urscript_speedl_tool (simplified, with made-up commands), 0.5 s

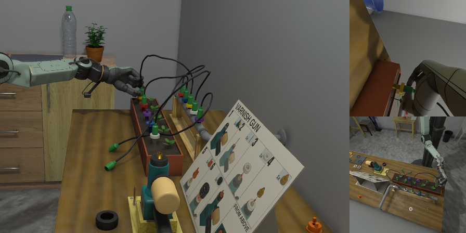R -94 457 1545, 87 43 -24, 32 -13 94, 5, tips 18 38 128, 25 69 131, 8 54 75, -14 51 68. Base. Camera 564, 2 33 94, 100 -7 0

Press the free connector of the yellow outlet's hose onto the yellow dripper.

speedl(in_tool([0.001, -0.001, 0.001, 0.00, 0.00, 0.00]), a=5)
rq_move(217)
set_thumb([0.004, -0.018, 0.002])
set_index([-0.003, 0.023, -0.001])
set_middle([0.000, -0.001, 0.009])
set_ring([0.000, -0.002, 0.009])
set_base([0.000, 0.000, 0.000])
